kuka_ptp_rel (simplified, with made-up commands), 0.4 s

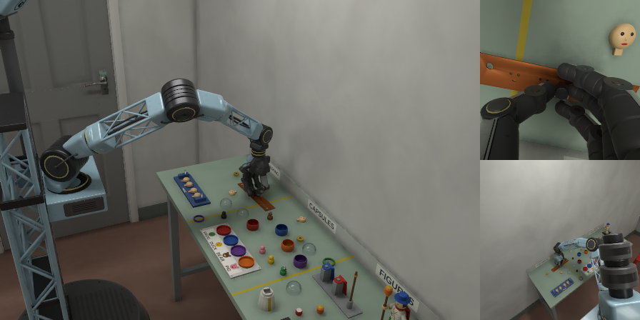R joints 32 57 43 87 137 -55 99, 811 -68 30, -1 1 -100, -27 96 1, 14, tips 0 -18 175, 30 5 175, 0 20 178, -30 4 176. Torso joints 461. Base. Camera 14 -1658 1138, 36 80 -47, 92 -40 2

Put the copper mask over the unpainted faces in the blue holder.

PTP_REL {A1 0.33, A2 -0.78, A3 0.42, A4 0.33, A5 0.21, A6 -0.18, A7 -0.28}
GRIP(0.0)
SET_thumb({thumb_x 0.0, thumb_y -0.8, thumb_z 1.2})
SET_middle({middle_x 0.0, middle_y -2.3, middle_z -0.6})
SET_ring({ring_x 0.0, ring_y -1.2, ring_z 0.4})
